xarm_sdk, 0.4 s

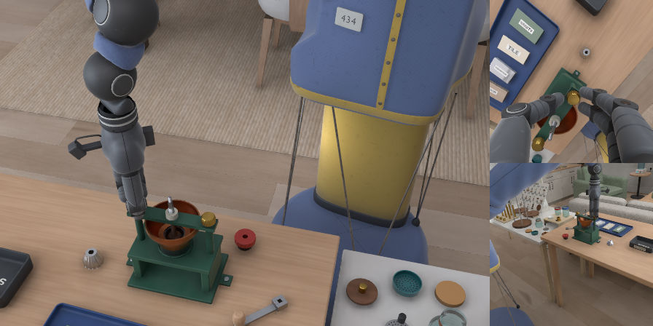R 754 -253 186, 0 0 -100, -75 -66 0, 25, tips 0 -25 176, 15 23 178, -15 23 178. Camera 1332 227 925, -68 -31 -67, -41 91 0
arm.set_servo_cartesian([754.5, -252.9, 186.2, 180.0, 0.3, -48.7])
arm.set_gripper_position(142)
arm.move_thumb(0.0, -24.6, 176.3)
arm.move_index(15.2, 23.5, 178.2)
arm.move_middle(-15.2, 23.1, 178.2)

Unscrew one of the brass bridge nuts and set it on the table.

arm.set_servo_cartesian([755.5, -255.3, 186.2, 179.9, 0.2, -94.2])
arm.move_thumb(0.0, -24.4, 176.2)
arm.move_index(15.2, 23.6, 178.3)
arm.move_middle(-15.2, 22.6, 177.7)
